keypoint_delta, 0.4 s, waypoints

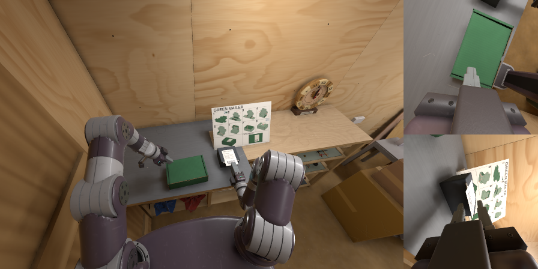R 189 813 468, -16 13 98, -1 -99 13, 31. L -178 739 459, 43 89 17, 39 -1 -92, 0. Base. Camera 1793, 0 75 67, 100 0 0

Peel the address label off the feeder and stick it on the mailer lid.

R498501510500502500500502501 L500500500500500500500501500 B500500500
